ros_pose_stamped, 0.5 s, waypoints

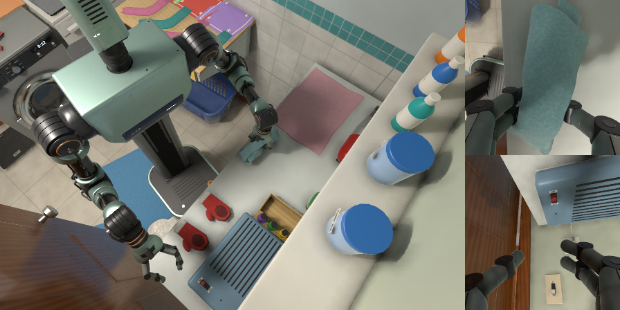R 511 -260 1109, 77 0 -64, 0 100 0, 45, tips 0 -32 145, 12 31 146, -12 30 146. L 325 326 929, 0 0 -100, 98 20 0, 24, tips 0 22 145, 12 -19 147, -12 -20 146. Base. Camera 616 -87 2033, -28 24 -93, 65 76 0
right_pose: {position: {x: 0.5107, y: -0.2595, z: 1.1087}, orientation: {x: 0.000, y: 0.907, z: 0.000, w: 0.422}}
right_gripper: {position: 0.0453}
right_thumb: {thumb_x: 0.0000, thumb_y: -0.0320, thumb_z: 0.1452}
right_index: {index_x: 0.0115, index_y: 0.0306, index_z: 0.1465}
right_middle: {middle_x: -0.0115, middle_y: 0.0301, middle_z: 0.1464}
left_pose: {position: {x: 0.3246, y: 0.3264, z: 0.9288}, orientation: {x: 0.634, y: 0.773, z: 0.002, w: 0.001}}
left_gripper: {position: 0.0241}
left_thumb: {thumb_x: 0.0000, thumb_y: 0.0217, thumb_z: 0.1449}
left_index: {index_x: 0.0115, index_y: -0.0192, index_z: 0.1465}
left_middle: {middle_x: -0.0115, middle_y: -0.0198, middle_z: 0.1457}
base: {forward: 0.0000, left: 0.0000, turn_left: 0.000}

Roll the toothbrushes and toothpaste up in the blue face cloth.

right_pose: {position: {x: 0.5105, y: -0.2598, z: 1.1084}, orientation: {x: 0.000, y: 0.907, z: 0.000, w: 0.422}}
right_gripper: {position: 0.0454}
right_thumb: {thumb_x: 0.0000, thumb_y: -0.0321, thumb_z: 0.1452}
right_index: {index_x: 0.0115, index_y: 0.0310, index_z: 0.1468}
right_middle: {middle_x: -0.0115, middle_y: 0.0311, middle_z: 0.1461}
left_pose: {position: {x: 0.3350, y: 0.3202, z: 0.9408}, orientation: {x: 0.582, y: 0.813, z: 0.003, w: 0.015}}
left_gripper: {position: 0.0091}
left_thumb: {thumb_x: 0.0000, thumb_y: 0.0128, thumb_z: 0.1416}
left_index: {index_x: 0.0115, index_y: -0.0105, index_z: 0.1436}
left_middle: {middle_x: -0.0115, middle_y: -0.0133, middle_z: 0.1438}
base: {forward: -0.0006, left: 0.0000, turn_left: 0.000}
